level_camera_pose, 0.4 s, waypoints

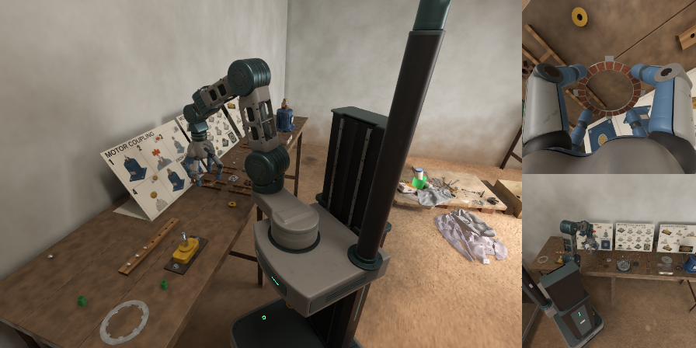R -240 503 899, -1 100 0, -99 -1 17, 100, tips 0 -59 157, 60 0 158, 0 60 158, -59 0 157. Base. Camera 617, 0 49 87, 100 1 0
R440626475499600500401499517100t500500500i500500500m500500500r500500500 B500500500

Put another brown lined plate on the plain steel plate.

R464624504500600500403500523085t500513499i479500498m500480498r519500498
